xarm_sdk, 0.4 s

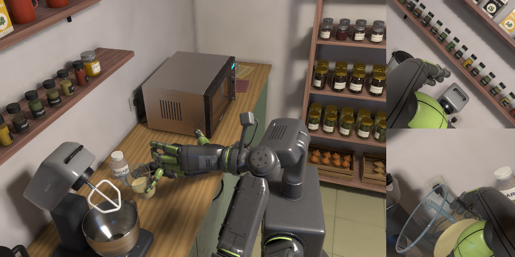R 581 -158 206, 67 66 -34, 73 -67 14, 91, tips 15 -9 124, 20 98 125, 4 97 126, -13 96 122, -28 94 107. L 320 144 659, 66 -74 -17, -75 -66 -6, 96, tips 15 12 123, 21 -106 124, 4 -106 125, -13 -107 122, -28 -104 102. Camera 118 803 1165, 19 -80 -57, -98 -19 -6
right.set_servo_cartesian([581.1, -157.9, 205.8, 157.5, -68.7, 68.5])
right.set_gripper_position(808)
right.move_thumb(14.9, -8.5, 124.0)
right.move_index(20.4, 98.3, 125.5)
right.move_middle(3.8, 97.2, 125.6)
right.move_ring(-12.8, 96.0, 121.9)
right.move_little(-28.1, 94.2, 107.3)
left.set_servo_cartesian([320.3, 144.3, 659.1, -159.1, -79.7, -69.5])
left.set_gripper_position(850)
left.move_thumb(15.0, 12.0, 123.1)
left.move_index(21.1, -105.6, 124.2)
left.move_middle(3.9, -106.2, 125.3)
left.move_ring(-12.6, -106.9, 121.5)
left.move_little(-28.1, -104.4, 102.2)

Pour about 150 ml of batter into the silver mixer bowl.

right.set_servo_cartesian([593.4, -144.8, 230.2, 154.2, -52.3, 72.3])
right.set_gripper_position(672)
right.move_thumb(14.7, 25.8, 127.1)
right.move_index(20.0, 80.6, 127.4)
right.move_middle(3.9, 89.2, 125.2)
right.move_ring(-12.6, 90.3, 122.1)
right.move_little(-28.0, 94.0, 107.1)
left.set_servo_cartesian([319.8, 144.7, 659.1, -158.8, -79.8, -69.8])
